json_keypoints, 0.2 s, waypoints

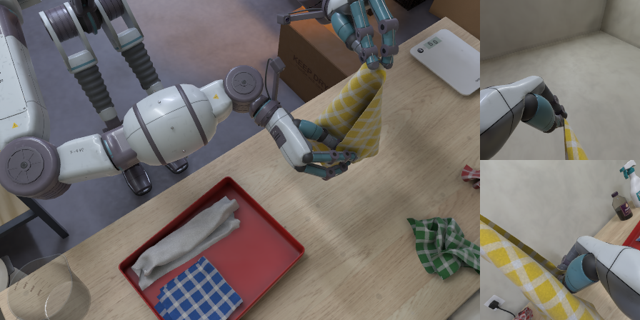R 840 192 1062, 61 73 -31, 77 -64 -1, 0, tips 20 50 153, 30 62 155, 5 63 154. L 807 219 1293, 92 -34 -20, -21 2 -98, 0, tips 19 -51 153, 32 -62 155, 6 -59 154. Base. Camera 1067 -233 1790, -41 29 -87, 58 81 0
{"right": {"points": [767.1, 104.0, 1099.0, 832.2, 198.5, 1062.4, 847.6, 185.7, 1062.3], "thumb": [19.9, 50.1, 153.4], "index": [30.0, 62.0, 154.7], "middle": [5.1, 62.8, 154.1]}, "left": {"points": [696.5, 259.9, 1317.0, 804.7, 219.6, 1282.8, 808.9, 219.2, 1302.4], "thumb": [19.0, -51.2, 153.2], "index": [31.5, -62.1, 154.9], "middle": [5.6, -58.8, 153.8]}, "base": [0.0, 0.0, 0.000]}

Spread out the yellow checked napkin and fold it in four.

{"right": {"points": [767.2, 104.3, 1098.8, 832.3, 198.7, 1062.2, 847.7, 186.0, 1062.0], "thumb": [25.5, 85.5, 136.9], "index": [28.3, 38.3, 143.2], "middle": [6.6, 52.1, 148.4]}, "left": {"points": [696.6, 260.5, 1316.6, 804.8, 220.1, 1282.4, 809.0, 219.7, 1302.0], "thumb": [25.9, -85.8, 137.1], "index": [27.7, -37.9, 143.6], "middle": [6.9, -49.2, 148.5]}, "base": [0.0, -0.1, 0.000]}
